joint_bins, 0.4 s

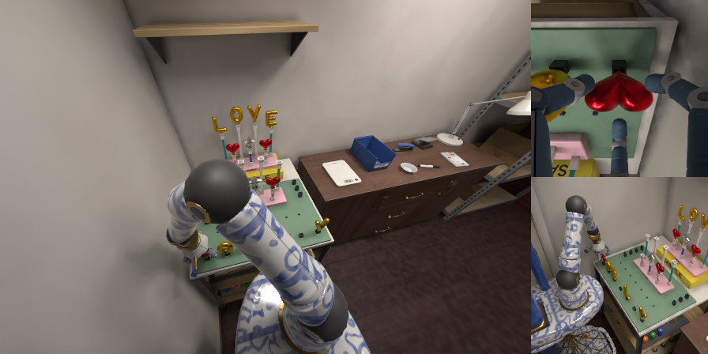R joints -47 33 4 118 -25 24 13, 361 306 94, 17 -1 -98, 50 86 8, 59, tips 0 -37 146, 32 19 146, -33 19 146. Torso joints 587. Base. Head -14 45. Camera 19 132 814, 68 -17 -71, -24 -97 0

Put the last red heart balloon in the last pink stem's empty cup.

125 135 124 128 125 121 132 84 128 132 128 125 126 128 132 126 128 128 128 128 128 128 128
